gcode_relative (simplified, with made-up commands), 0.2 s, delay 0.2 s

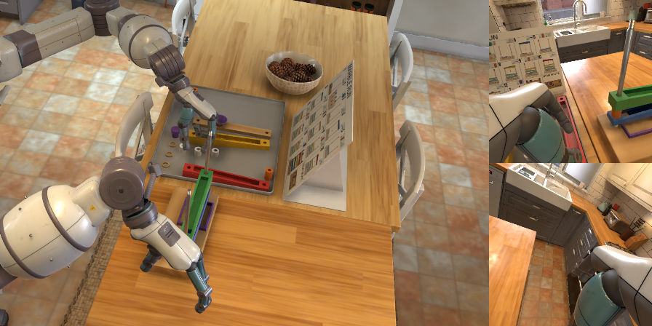R 777 -553 288, 0 0 -100, 87 -50 0, 119, tips 21 -14 152, 30 130 154, 6 130 155. L 775 85 115, -3 -41 -91, -100 7 0, 15, tips 21 -33 154, 23 -84 154, 9 -54 93. Base. Camera 816 -1384 1345, 6 75 -65, 99 3 12

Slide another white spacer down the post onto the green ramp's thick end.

T2 G91 G1 X17.6 Y40.3 Z-18.8 A-3.0 B0.3 C0.7 S15.8
